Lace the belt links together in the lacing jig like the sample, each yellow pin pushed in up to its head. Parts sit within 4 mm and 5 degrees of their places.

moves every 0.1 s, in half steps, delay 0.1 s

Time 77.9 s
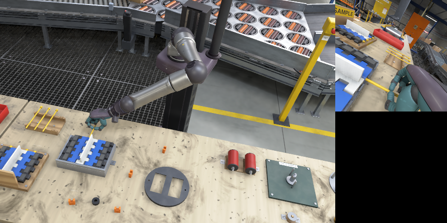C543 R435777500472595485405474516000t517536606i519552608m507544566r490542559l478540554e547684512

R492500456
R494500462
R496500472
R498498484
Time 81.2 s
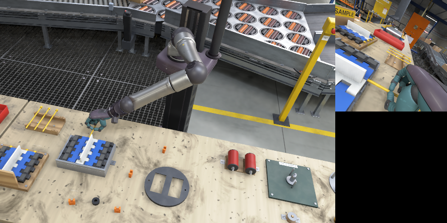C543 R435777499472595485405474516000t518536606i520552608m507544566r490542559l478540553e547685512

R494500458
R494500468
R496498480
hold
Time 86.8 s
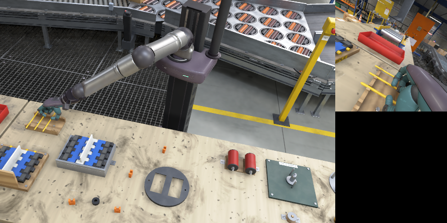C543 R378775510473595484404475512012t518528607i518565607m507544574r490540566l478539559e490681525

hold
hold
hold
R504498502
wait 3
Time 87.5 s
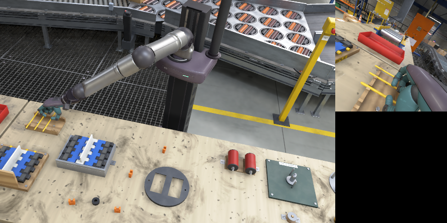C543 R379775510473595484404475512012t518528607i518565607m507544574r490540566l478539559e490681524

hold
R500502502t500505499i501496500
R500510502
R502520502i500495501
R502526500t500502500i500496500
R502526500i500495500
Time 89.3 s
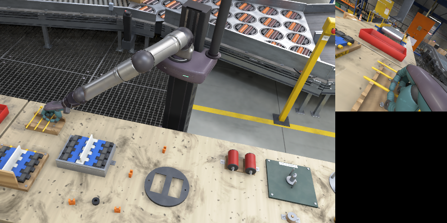C543 R379781510473595484404475512000t518536606i520552608m507544570r491540562l479539556e490686524

Rm500500497r499501498
R500494502
R500486502
R500474502
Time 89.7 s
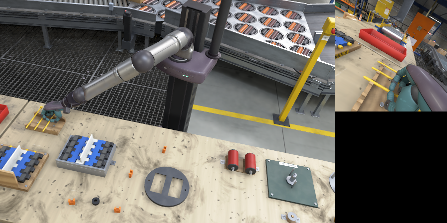C543 R379781510473595484404475512000t518536606i520552608m507544566r490541560l479540554e490686524

R502462502
R512464504498502500500
R528472508
R560486516
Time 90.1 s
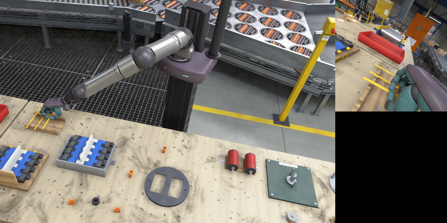C543 R379775510473595484404475512000t518536606i520552608m507544566r490541560l479540554e490681524

R596490521496502500500
R628494519
R648498509
R656502495
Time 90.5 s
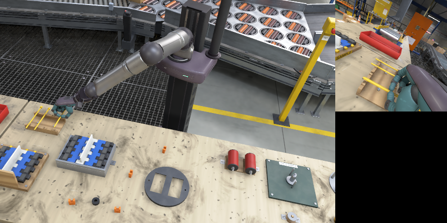C543 R395774513472594482404475514000t518536606i520552608m507544566r490541560l479540554e498673521

R658504483
R660504479
R658504477
R648506475
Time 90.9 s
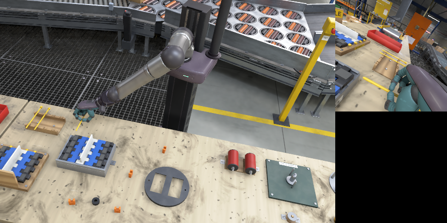C543 R422775510472594482404475514000t518536606i520552608m507544566r490541560l479540554e521670515

R628510473
R596512473
R562510478
R532508484
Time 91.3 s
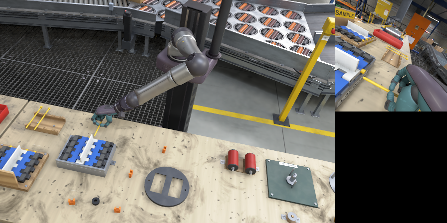C543 R443776505472594482404475514000t518536606i520552608m507544566r490541560l479540554e547676513

hold
hold
hold
hold
hold
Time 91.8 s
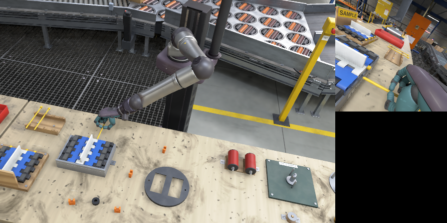C543 R445777503473594482404475514000t518536606i520552608m507544566r490541560l479540554e553679513

hold
R498500504
R496500504
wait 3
R498500500
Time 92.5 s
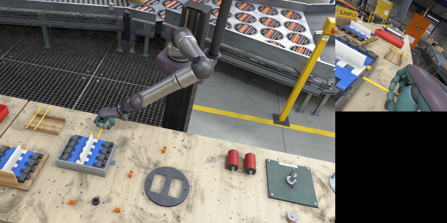C543 R445777503473595482404475514000t518536606i520552608m507544566r490541560l479540554e553679513

R498500496498498500500
R496500490
R496500484
R496500478500498500500
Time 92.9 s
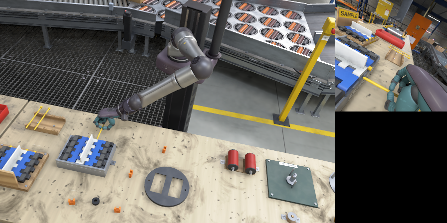C543 R445777502473594481404475513000t518536606i520552608m507544566r490541560l479540554e552679513

R496498472
R494498468
R494498466
R496500462
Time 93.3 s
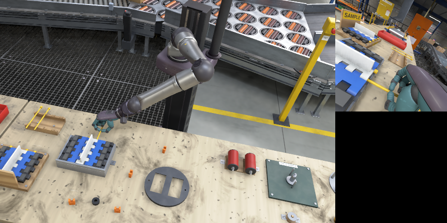C543 R444777497473594481404475513000t518536606i520552608m507544566r490541560l479540554e554682513

R496500462500502500500
R496498466
R496498472
R498498484500502500500
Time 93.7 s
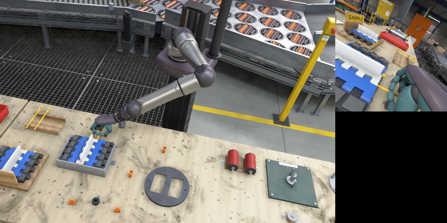C543 R443777491473594482404475513000t518536606i520552608m507544566r490541560l479540554e557689513

hold
hold
hold
hold
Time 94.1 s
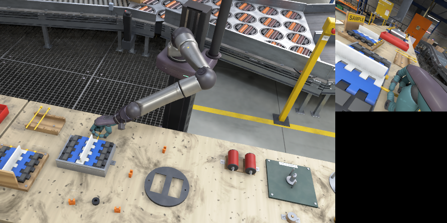C543 R443777489472594482404475514000t518536606i520552608m507544566r490541560l479540554e559692513

R500500504t501502499i500498499
R500498510t501500500i500499500
R502494524t500498500i500502500
R504488542t500495502i500505500
R510486574502498500500t499490500i499514500m500500502r500500502l500500501
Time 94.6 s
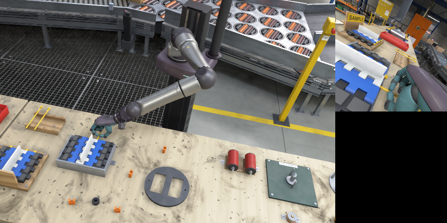C543 R443777490472594482404475514000t518536606i520552608m507544566r490541560l479540554e559691513

R517488602506494500500t499493501i498511500m500500505r500499503l500500502
R525494620508492498500t499497499m500500506e448396506
R529502618510492498500m500500505r500499503l500500502e446414508
R535518596510492498500r500500502e466456504
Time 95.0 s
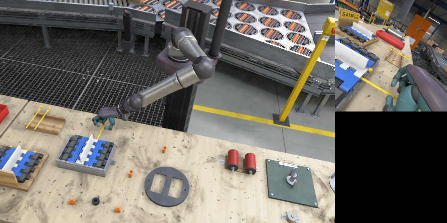C543 R445775505472595484404474511012t517528607i518565608m507544571r490540562l478540556e553677514

R532532564510492500500m499500502r500500502l500500502
R526532524r500500502
R516524492r500500502
R504510466
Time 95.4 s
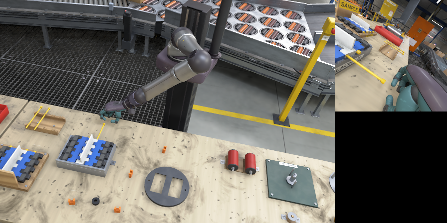C543 R451779517474596488404474506011t517528606i518565608m506544574r490540565l478540558e549673514

R496502452l501499501
R492496438
R488494428
R486496420
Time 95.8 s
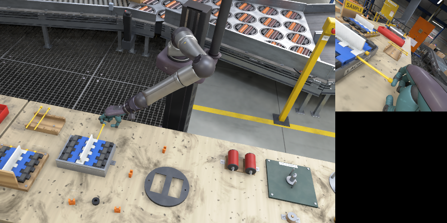C543 R451781510474596488404474505012t517528606i518565608m506544574r490540566l479539559e555678514

R486496418
R486496416
R486496418
R488496434
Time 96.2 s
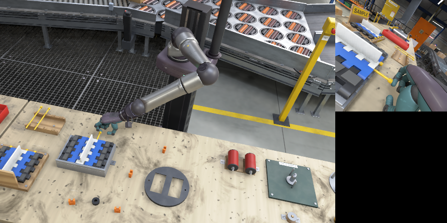C543 R449780496474596488404474505012t517528606i518565608m506544574r490540566l479539559e561688514

R492498452
R496498474
hold
hold
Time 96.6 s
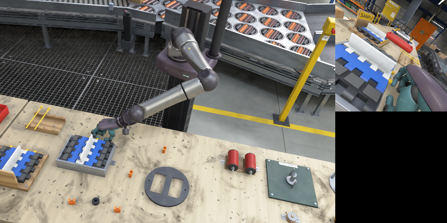C543 R447780486474596488404474505012t517528606i518565608m506544574r490540566l479539559e562695514

hold
R498496506
R492492514
R474482526
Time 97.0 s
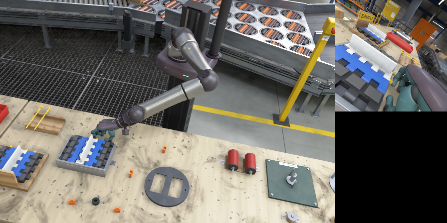C543 R447779486474596488404474505012t517528606i518565608m506544574r490540566l479539559e562696514

R450472536
R414464542498502500500
R384462545
R362470547496502500500
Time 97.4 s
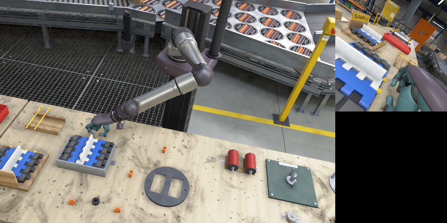C543 R438775491474596488404474506012t517528606i518565608m506544574r490540566l479539559e554688512

R350480547496502500500
R346488547494502500500
R344494547494504500500
R342494547
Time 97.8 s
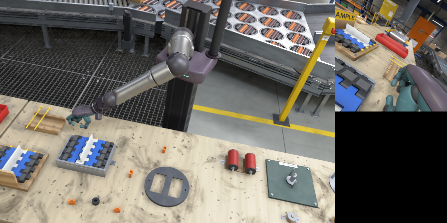C543 R413772499474596486404475508012t517528606i518565608m506544574r490540566l479539559e527677512

R344498547496504500500
R344498547496502502500
R350500547494502502500
R368504541
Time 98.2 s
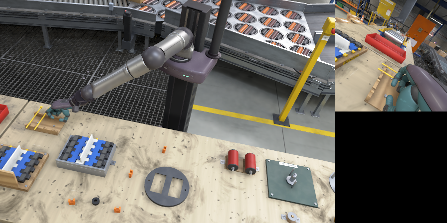C543 R387772506473595485404475510012t517528606i518565608m506544574r490540566l479539559e501677519

R390508535496502500500
R428514522
R458514514
R484510506
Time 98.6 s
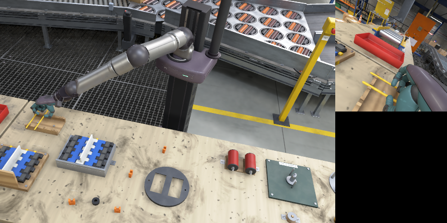C543 R369774511474595483404475511012t517528606i518565608m506544574r490540566l479539559e484683528

hold
hold
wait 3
R504498500
hold
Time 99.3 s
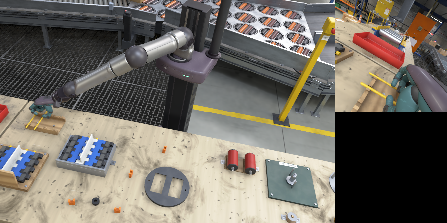C543 R368775512473595483404475512012t517528606i518565608m506544574r490540566l479539559e482685529

R504496500
hold
hold
hold
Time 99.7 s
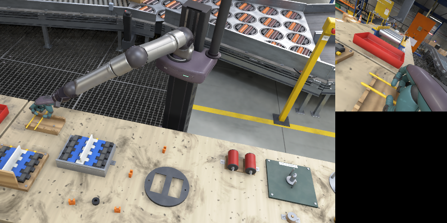C543 R368775512473595483404475512012t517528606i518565608m506544574r490540566l479539559e482685529

R502504502t500505500i500495500
R502510502
R502522502i501495500
R502528502500502502500i501494500
R502528502t501501500i501494500
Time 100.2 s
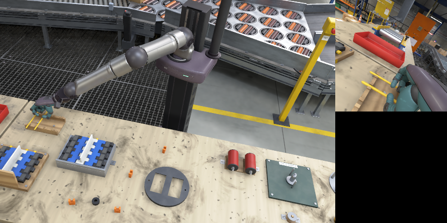C543 R368777512473595483404475512005t517532606i518561608m506544574r490540566l479539559e482686529

R504522502t500502500i500494500
R502512502t500503500i500494499
Rt500503500
Rt500503500
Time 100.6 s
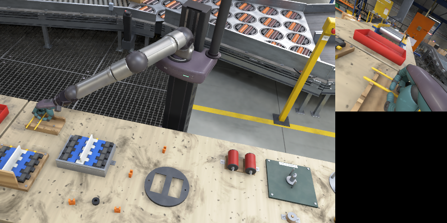C543 R368781512472595484404474512000t517535607i519554608m506543574r490540566l479539559e483691528

Rt500501500i500499500
Rt500501499i500497499r500501499
Ri501496498m500500497r500500497l500500498
Rt501503498
Ri501496498m500500497r500500497l500500497
Rm500500497r500500497
Rt500502499m500500497r500500497l501501498
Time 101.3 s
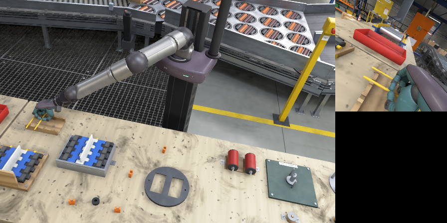C543 R368781512472595484404474512000t518537606i519552608m506544570r490540563l479539556e483691528

Rm500500497r500501498l500501498
Rr500501498
R502494502
R502486502
R502474502m500501499r500501499l500500499
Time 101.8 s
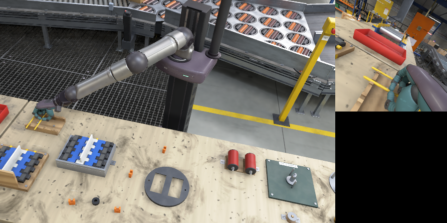C543 R368781512472595484404474512000t518537606i519552608m506544567r490541560l478541554e483691528

R502462502
R512462506
R530470512
R566482518498502500500
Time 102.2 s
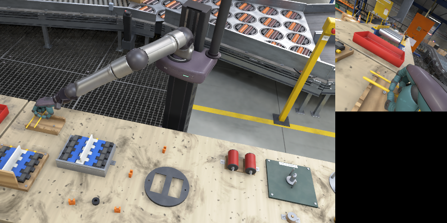C543 R369776512472595484404474512000t518536606i519552608m506545566r490541559l478541553e483686528

R606490523
R640494517498502500500
R660498505
R668502489
